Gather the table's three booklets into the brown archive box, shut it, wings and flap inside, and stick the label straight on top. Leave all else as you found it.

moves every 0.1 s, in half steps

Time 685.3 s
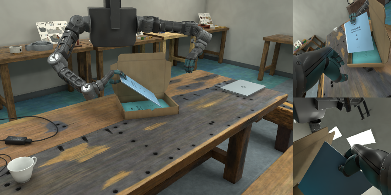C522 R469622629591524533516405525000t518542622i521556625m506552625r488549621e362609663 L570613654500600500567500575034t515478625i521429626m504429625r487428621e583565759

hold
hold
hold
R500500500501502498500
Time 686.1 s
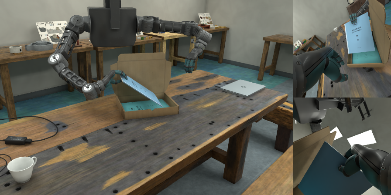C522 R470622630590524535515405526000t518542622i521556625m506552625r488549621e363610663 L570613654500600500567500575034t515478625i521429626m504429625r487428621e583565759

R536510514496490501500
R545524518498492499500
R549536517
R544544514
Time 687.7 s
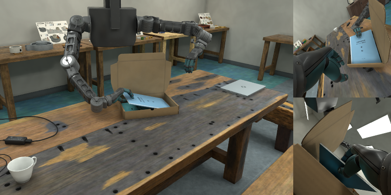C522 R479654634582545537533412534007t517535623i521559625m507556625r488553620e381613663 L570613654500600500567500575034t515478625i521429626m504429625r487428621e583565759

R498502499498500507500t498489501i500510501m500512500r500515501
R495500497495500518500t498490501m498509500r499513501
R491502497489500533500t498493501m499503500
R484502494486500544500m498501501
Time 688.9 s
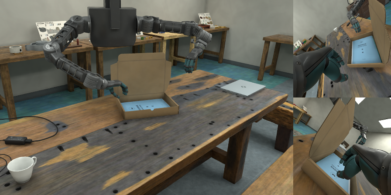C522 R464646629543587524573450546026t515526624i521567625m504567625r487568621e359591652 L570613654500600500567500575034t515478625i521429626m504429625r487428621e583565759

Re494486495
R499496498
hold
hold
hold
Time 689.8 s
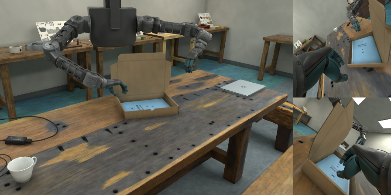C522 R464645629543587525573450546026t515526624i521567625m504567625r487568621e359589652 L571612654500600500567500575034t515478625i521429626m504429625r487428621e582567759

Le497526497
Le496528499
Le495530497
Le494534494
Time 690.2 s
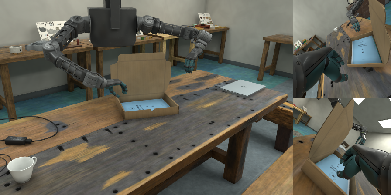C522 R464645629543587525573450546026t515526624i521567625m504567625r487568621e359589652 L570612654500600500567500575034t515478625i521429626m504429625r487428621e581573758

Le493536496
Le490538495
Le489542491
L500502500e487542491
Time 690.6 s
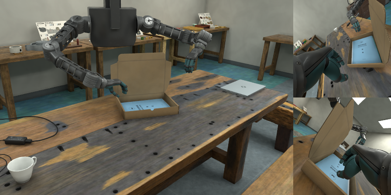C522 R464645629543587525573450546026t515526624i521567625m504567625r487568621e359589652 L571612654500600500567500575034t515478625i521429626m504429625r487428621e580581757

Le492528494
hold
hold
R500500500
hold
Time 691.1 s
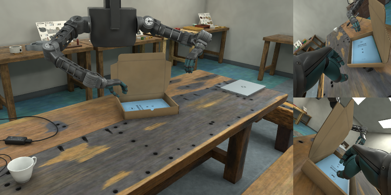C522 R464645629543587525573450546026t515526624i521567625m504567625r487568621e359589652 L571613654500600500567500575034t515478625i521429626m504429625r487428621e579585756

R496500501501502498500t500492500i500508500m500508500r500508500 L496498501501500502500t500507500i500493500m500493500r500493500
R488498508505508488500t500480500i500520500m500519500r500515501 L489490505505500503500t500519500i500481500m500481500r500481500
R476496516508516477500t500470500i500530500m500527501r500524501 L481478512509502503500t500529499i500471499m500473500r500475502
R454490522513532461500t501473499i500527499m500526500r500527500 L464462519516504506500t500525499i500476499m500475500r500479500
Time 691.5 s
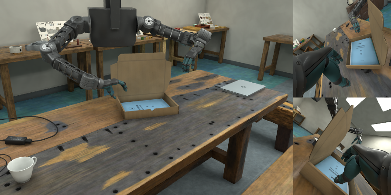C522 R461644631555580524570440539075t515502625i521593626m504590626r487588623e353592655 L568609656498600505567498574081t515501625i521404626m504406626r487406623e579584755

R441484526517544451500t500482498m500519499r500520499 L451450525521506508500r500487499
R433480529517554451500i500506499r500512499 L446444529521506508500r500492499
R441474526518558457500 L445444533520506511500
R451472523521560466500t500499500 L448444535516506512500t500501500
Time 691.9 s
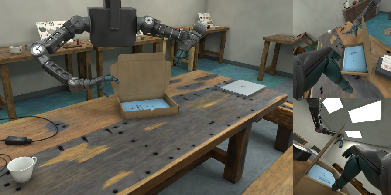C522 R450639635583556505555417505096t515490623i521604625m504604625r487605622e332600675 L556598663492598519571492570096t515510624i521396625m504396626r487395622e579582752

R463470522527558477500 L446446537512506513500
R474468516533556490500 L448448541508506514500
R483464513540552502500 L447450547505506515500
R493458511548544515500 L450456549501504518500
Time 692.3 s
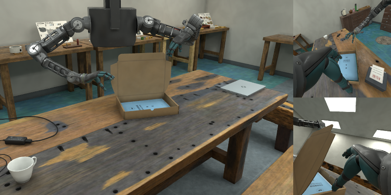C522 R445632638583554486546419464096t515489623i521604625m504604625r487605622e320602693 L545587672484596524574496567096t515511623i521396625m504396626r487395622e580580753

R498452507556534525500 L450462549497504518500
R505446503557524531500 L453472546495502518500
R509440503559514535500 L456480542493500517500
R514432510555506538500e507460435 L462492532492498515500
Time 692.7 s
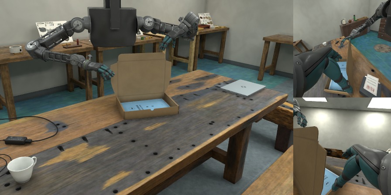C522 R446621640567574502553454429096t515489624i521604625m504604625r487605622e317597693 L535582681473594520575508566096t515511624i521396625m504396626r487395622e581574765

R515422523549494537500e523470430 L467502521490496514500e496496547
R525410541538480530500 L476514505481492512500e481560529
R532400551523466522500 L488522493474488512500
R542400556500454515500 L497526484473488508500
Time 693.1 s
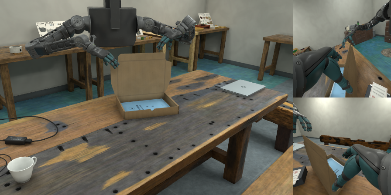C522 R450602649548583529571482432096t515489624i521604625m504604625r487605622e324592678 L530585681464593505570523568096t515511624i521396625m504396626r487395622e578582773

R551408551480446508500 L503522482476488505500
R556428541461444503500 L507514488486492502500
R552448528454448501500 L503506495494496500500
R539470518463460501500
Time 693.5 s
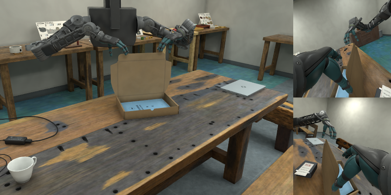C522 R460589657535591521591472470096t515489624i521604625m504605625r487605622e339593664 L530588679463593494566530569096t515511624i521396625m504396626r487395622e574592775

R525484507475476501500 L500500500
R511494503487488500500
hold
hold
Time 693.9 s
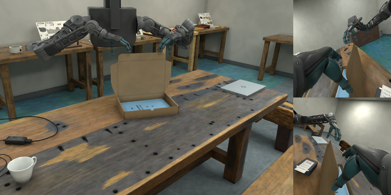C522 R462588658534593516593470480096t515489624i521604625m504604625r487605622e344593660 L530588679463593494566530569096t515511624i521396625m504396626r487395622e574592775

R499508498 L498508499
R501518498 L497518497
R503534495 L494534495
R503548495 L493548496501500502500
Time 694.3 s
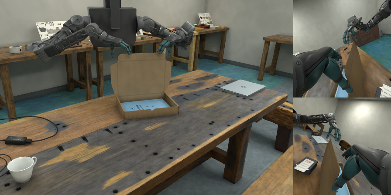C522 R463593657534593516593470479096t515489624i521604625m504604625r487605622e343594662 L530593678463593495566530569096t515511624i521396625m504396626r487395622e573593775

R501558498500498500500 L495560497
R500562500500496500500 L498562499500502500500
R504552501502486499500 L498552499500514500500
R506540500502472499500 L495538497500528500500
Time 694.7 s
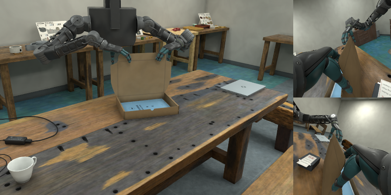C522 R463604657533592519594470486096t515489624i521604625m504604625r487605622e341598665 L529604678462592497570531564096t515511624i521396625m504396626r487395622e570598777

R511522495502456499500 L493520492502544501500
R513508494502446501500 L492508486502554501500
R515500489504444501500 L494500481502556501500
R517498487504448499500 L492500480502552501500
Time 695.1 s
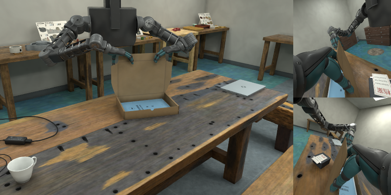C522 R465606656523592532593470519096t521486623i519603625m504604625r487605622e351600661 L528606675463592513588530536096t521512623i517397625m504396626r487395622e573597762

R521500485503458497500t495503501 L487500479501542504500i503499500
R524498489503470495500t490505501i503502500 L485498477500530506500t491497501i503498500
R525496486504486486500t488506501 L485496477496516514500t488495501i505496499
R521492485507500475500t486507502i504506498 L489494476491502526500t490493502i505496500
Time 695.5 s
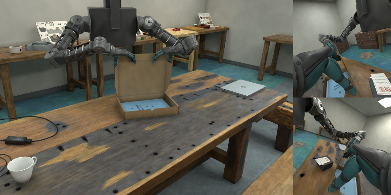C522 R469605653525589538587463532096t522484622i518600626m504604625r487605622e361602658 L526605671459589518590537523096t523517621i516402626m503396626r487395622e570601748

R508488479515516452500t485510502i505506498 L504490478485484548500t491487504i505499500m501502500r500506500
R496488472521528433500t486512503i505507498 L519488480480470567500t494482505i504503501m501503500
R483494465521536425500t487516504i505507498 L532494482476464574500t495483505i502502501
R482502462515538426500t489519505i504506498 L535504479473462571500t496485504i501500500m500501500
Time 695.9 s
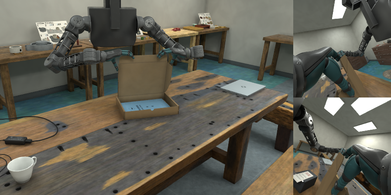C522 R469601646567564538566426508096t512483621i523606624m504605625r487605622e354614671 L531601665424565494560574530096t518517621i520403627m504398626r487401622e564610755

R491514457511528440500t492519505 L531512470476472559500t497488504i501498500m500499500
R502522451509514453500t501512504i498498501m500498501r500494500 L526520461480486546500i502497499r500497500
R509524447507502460500t508505503m499500500r500499500 L522524449482498537500r500494500
R512528448504496463500t511505503m500501500r500501500 L524528447485502532500t497494502i500495499m500498500
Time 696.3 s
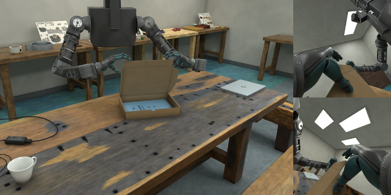C522 R468604635586538534541409499096t513491624i522605625m504604625r487603622e361626683 L536604657409538480533592523094t517508625i521400626m504397626r487396622e555620751

R510532449501496470500t507502501i499499500 L523532451487502525500t497500500i500496499e475508430
R510536451502498479500t504500500 L522536454491500517500t497502499e485498436
R517538453501498496500 L513540454497502503500t496503499e495486441
R525540457498498513500m500499500 L504542453504502486500
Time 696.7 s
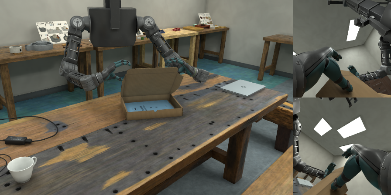C522 R471611625589529536532405500096t518490624i521604625m504605625r487605622e373627680 L539611647406529480526595518096t516508624i521396625m504396626r487395622e551620737

R532542461492498530500t499500500 L497542449510500470500t496504499
R537548464492502542500e502462451 L493546450515498460500t496505498
R538554468490512551500t497501500e487464458 L490554453519490452500t496506498
R534556469488520552500e480472468 L489556455520482450500t494507498
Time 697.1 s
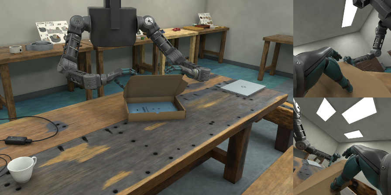C522 R478622618577557530559419503096t519491624i521604624m504604625r487605622e374620671 L539622637420557482550581530096t517509624i521396625m504396626r487395622e554614730

R526546475490520543500t495500500 L490548466516480457500
R518532484492516530500t495499499r500499500 L493532477510484472500t495505498
R508520491496510516500t498499500r499495501 L498516488504490486500t498501500
Rt500499500r497491503 L499508496
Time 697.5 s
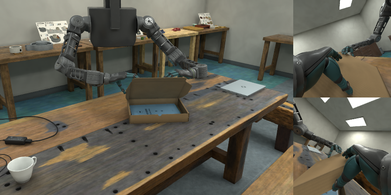C522 R481627614568570520572430500096t514490623i521604624m504604625r490613618e372617667 L538628632433572480560568541096t515513623i521396625m504396626r487395622e556613732

Rt501499500r497488504 Lt497500500
R500508500t501500500r497486504
Rr497485505 Lt497499500
R498504507504500507500r496484505 L497498505500500500500t496499500
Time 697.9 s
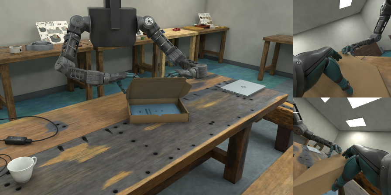C522 R481627614569570520571430501096t515490623i521604624m504604625r490612619e372617667 L538628632433572479560568542096t515512623i521396625m504396626r487395622e556613732

R494498514505502509500r496483505 L498492513502500499500t496499500
R489486524505502511500r496482505 L497482524504500499500t497499500
R485474534508504512500r497483504 L500472534508498498500t501499501
R482462549509504516500r498487502 L504460547513496494500t503499501
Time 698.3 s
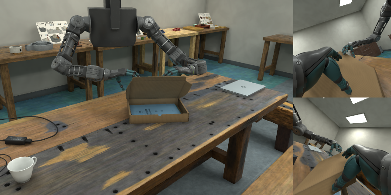C522 R479623620564574521576435497096t515490623i521604624m504604625r486596624e366616668 L538624638435574482561565545096t512511623i521396625m504396626r487395622e558613737

R484452563510506518500r499495501 L511450555516494491500
R485448576511506522500r499500500 L518442566519494488500
R486448584511506524500r500503500 L520440573521494487500e549452571
R487448588514506525500r500504499 L521438577521494487500
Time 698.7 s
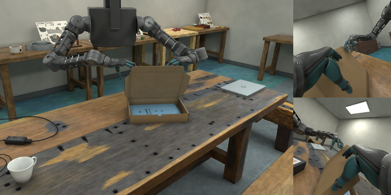C522 R475613636552582523585449490096t515490623i521604624m504604625r485596624e354610667 L541613652443582490564552557096t515510624i521396625m504396626r487395622e567606751

R489446587514508525500r502508498e465452479 L524438578522494489500
R500440577514508525500r502508498 L525434576524494489500
R514430560512508526500 L526428572523494487500
R531416541512506526500r501503499 L527420561523494487500
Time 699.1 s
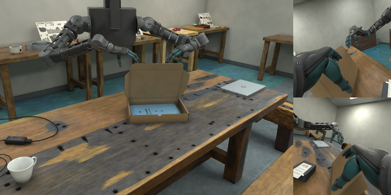C522 R476600651538588528592466480096t515490623i521604624m504604625r487604622e352601661 L546599668452587501565535567096t515510624i521396625m504396626r487395622e575593765

R541412525511506522500 L526416551523492487500
R538428514509506516500 L519432536520494490500
R526452509507504510500 L513454523513496494500
R512476505504502507500 L505478511
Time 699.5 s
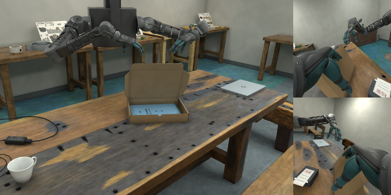C522 R482587654530590532594478476096t515490623i521604624m504604625r488605621e364592652 L550587675457590509564523573096t515510624i521396625m504396626r487395622e579581769

L501492504502500499500
hold
hold
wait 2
B504502496
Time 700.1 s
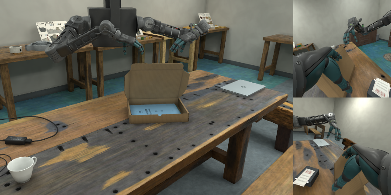C522 R482587654529590532595478476096t515490623i521604624m504604625r488605621e365591651 L550586675457590510564523573096t515510624i521396625m504396626r487395622e579580769

B515508484
B529515469
B541522457
B544525453
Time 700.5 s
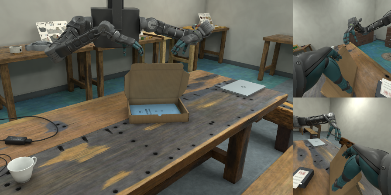C522 R482587643531590530592478468096t515489623i521604624m504604625r488605621e366591648 L552586659458590513570523568096t515510624i521396625m504396626r487395622e588580751

B539524457
B526518469
B511509485
R496502507
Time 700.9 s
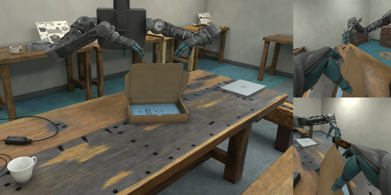C522 R484587629534590527589478460096t515490623i521604624m504604625r488605621e367591646 L554586638460590517576522561096t515510624i521396625m504396626r487395622e598580727

hold
hold
hold
hold
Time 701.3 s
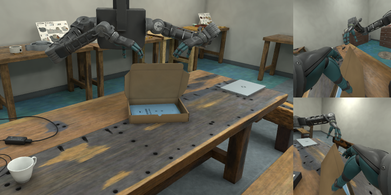C522 R483587630534590527589478460096t515490623i521604624m504604625r488605621e367591647 L553586640460590517576523561096t515510624i521396625m504396626r487395622e598580728

hold
hold
hold
hold
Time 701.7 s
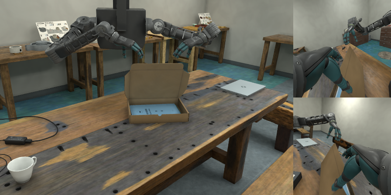C522 R483587630534590527589478460096t515490623i521604624m504604625r488605621e367591647 L554586640459590517576523561096t515510624i521396625m504396626r487395622e598580728

R503506489504498501500 L501506489504502501500
R505514474510496499500 L501514475509504502500
R508522456516492499500 L503524455516508504500e482534428
R508528445521490500500 L502532443521510506500
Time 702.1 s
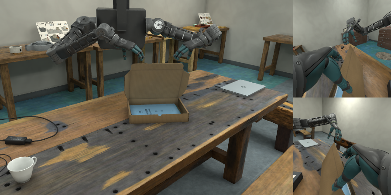C522 R484589626533588534590481462096t515489623i521604624m504604625r488605621e370592646 L554589636459588523577520561096t515510624i521396625m504396626r487395622e597582720

R507536448521490500500 L498540444520512504500
R505542461518492499500 L497544457518510503500
R504550486512494498500 L499550482513506500500
R500554508 L497554505506502500500
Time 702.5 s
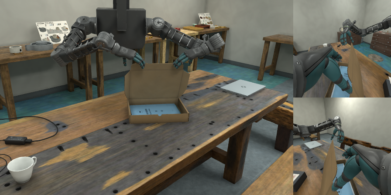C522 R485597618531583547593485465096t515490623i521604624m504604625r488605621e375595646 L554598627458583537580515558096t515510624i521396625m504396626r487395622e591589705

R498554521 L498554520
R497554524500498500500 L497554524500502500500
R500544521499488496500 L496544520497510503500
R503532516499476490500 L494534514497522509500
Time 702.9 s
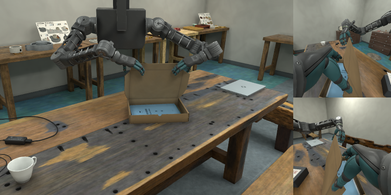C522 R484608623530582548594484468096t515489623i521604624m504604625r488605621e374601649 L553608631459582539582515555096t515510624i521396625m504396626r487395622e591592710

R505516509500464485500 L492520509496534514500
R506506505501456483500 L493508504497544518500e475512445
R506500498503456482500 L493502498497548518500e479494437
R507500496504462484500 L494500494497546518500e481484437
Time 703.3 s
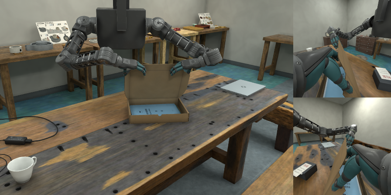C522 R485610624525579557596473495096t515489623i520604624m504604625r488605621e382603649 L552611633462579548592526530096t517511624i521396625m504396626r487395622e586595701

R507502496502468487500 L496500493498538515500e481482445
R507502496502474491500 L496502493500530513500e490470453
R505502496500482494500 L496502493500522508500t494500500e498464467
R506502498501488496500t497501500 L497502497499516504500t492500500i503499500e502472479
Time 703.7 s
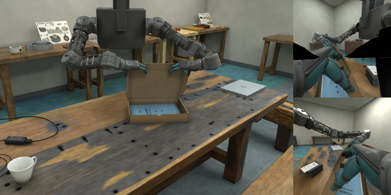C522 R486611623519576562593467512096t518489623i520603625m504604625r488605621e390602646 L551611632466576556593534510096t521512623i519397625m504396626r487395622e584589692

Rt496501500i502501500 L498500499t491499500i504499500
Lt490498500
R500500500t495501500i503502499 Lt490498500
Ri503501499 Lt489497500i505499500
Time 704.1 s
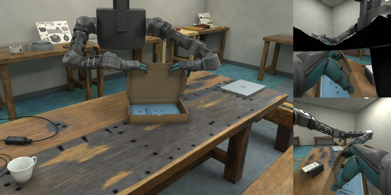C522 R486611623518576563593466514096t517489623i520603625m504604625r488605621e392602646 L551611632468576557594535507096t519512623i519396625m504396626r487395622e585587691

Rt495502500i503500500
Rt495502500i502498501 Lt490497500i505499500
Rt495502500i502496502 Lt490497500i505499500
Ri501495502 Li505499500
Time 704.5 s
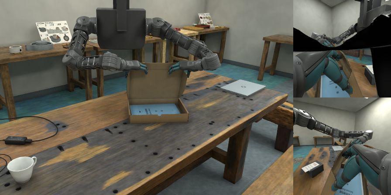C522 R487611623518576563593466514096t516489623i521602625m504604625r488605621e392602646 L551611632468576557594534507096t515511623i520396625m504396626r487395622e585587691

Ri501495501 Li505499500
Ri501495501 Li505499500
Rt496503499 L498500501
R504500499499496498500t496503500 L496500499t494497500
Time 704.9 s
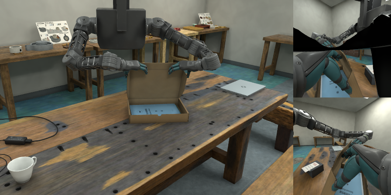C522 R487611623518576563593466514096t515490623i522597626m504604625r488605621e392602646 L551611632468576557594534507096t513511623i521396625m504396626r487395622e585587691

R508500500t496504500 L491500498
R512500498t495505501i500499500 L486500496499500502500t495498500
R513500496501502496500 L484500494499496504500
R513498494500508492500t497504501i499502500 L485498492498490509500t496496500i503497499
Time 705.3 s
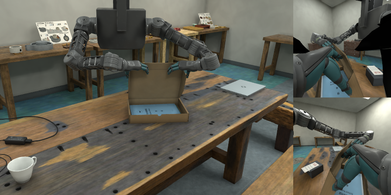C522 R489611623519575563592464515095t514490623i522596627m504604625r488605621e394602646 L550611631466576556593535509096t512513622i523398625m504396626r487395622e585588691

R508496493499520484500i499507499 L491496492495480518500i502497499
R499492490496538468500i499507499 L504492493488464531500t499493502i501497499e524506553
R486488490492552452500 L517488493482448543500t499492503i498499500e536504583
R475486493487560443500t499506501i500502499 L527488500473438550500t501491503i497500500
